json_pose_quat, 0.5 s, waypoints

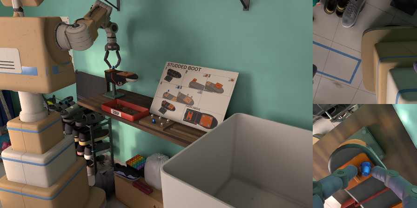R 528 -193 949, 0 0 -100, 45 -90 0, 18, tips 0 -18 146, 0 16 147. L 272 219 726, 0 0 -100, 0 -100 0, 126, tips 0 75 146, 0 -74 147. Base. Camera -911 -860 1269, 91 24 -35, 25 -97 0
{"right": {"position": [0.528, -0.193, 0.949], "rotation": [0.002, -0.973, -0.229, 0.000], "gripper": 0.018, "thumb": [0.000, -0.018, 0.146], "index": [0.000, 0.016, 0.147]}, "left": {"position": [0.272, 0.219, 0.726], "rotation": [0.000, 1.000, 0.000, -0.001], "gripper": 0.126, "thumb": [0.000, 0.075, 0.146], "index": [0.000, -0.074, 0.147]}, "base": [0.000, 0.000, 0.000]}

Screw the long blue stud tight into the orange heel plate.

{"right": {"position": [0.528, -0.193, 0.948], "rotation": [0.002, -0.974, -0.225, 0.001], "gripper": 0.000, "thumb": [0.000, -0.013, 0.146], "index": [0.000, 0.012, 0.146]}}
